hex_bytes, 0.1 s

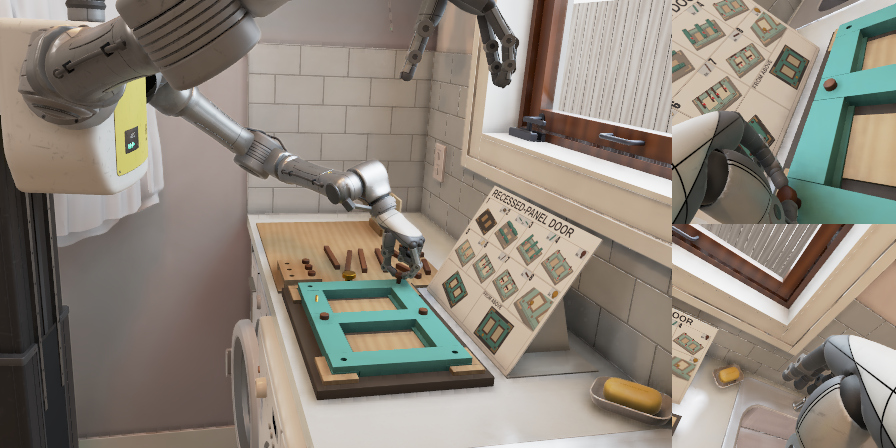R 156 32 840, 0 100 0, 100 0 -5, 104, tips 9 -10 133, 25 112 135, 7 113 135, -11 113 131. L 167 500 1309, 0 100 0, -83 0 56, 4, tips 17 -36 122, 19 -65 123, 7 -48 69, -11 -47 61. Base. Camera 560, 1 28 96, 100 -5 0

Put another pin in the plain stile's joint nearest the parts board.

8008008008008008000008008008008008008008008008008008008008007FF80D800800800FFF7FF7D37F58058207FE80080080080080E80D800800800
